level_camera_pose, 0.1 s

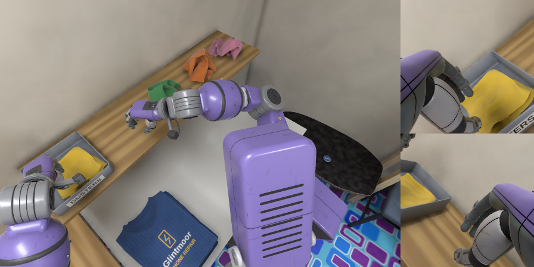R -196 561 398, -33 94 9, -90 -35 26, 26, tips 15 26 124, 21 67 125, 4 67 125, -13 67 122. L -384 559 225, -11 98 13, 62 17 -76, 32, tips 15 -24 124, 21 -70 125, 4 -70 125, -13 -71 121. Base. Camera 1826, 0 83 56, 100 0 0
R451640350467594509410465526026t500500500i500500500m500500500r500500500 L404640306489598513562517424032t500500500i500500500m500500500r500500500 B500500500

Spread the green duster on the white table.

R451640350466594509410465526026i500501499 Li500500499r500501501 B498482500
